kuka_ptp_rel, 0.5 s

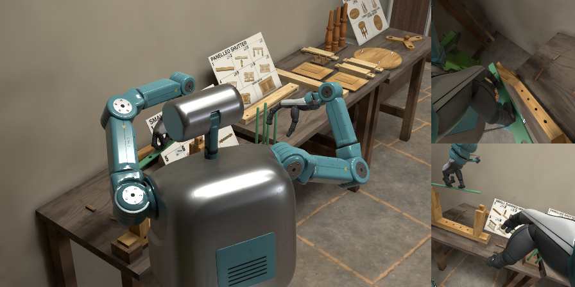R joints 7 61 48 114 106 -97 7, 364 -400 352, -1 47 -88, 93 33 16, 74, tips 15 2 124, 22 91 125, 4 91 126. L joints 125 -7 -102 67 -58 113 7, 448 -10 336, 9 -17 -98, 42 -89 19, 24, tips 16 -20 107, 17 -74 108, 6 -44 63. Torso joints 274. Base. Camera -1162 591 1387, 77 -37 -52, -44 -90 0

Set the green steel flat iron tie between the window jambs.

R: PTP_REL {A1 0.20, A2 0.31, A3 0.10, A4 -0.10, A5 0.26, A6 -0.05, A7 0.19}
R: GRIP(73.7)
L: PTP_REL {A1 -1.61, A2 1.61, A3 2.99, A4 3.27, A5 -2.73, A6 -0.71, A7 3.94}
L: GRIP(8.8)
SET_torso({t1 -2.2})
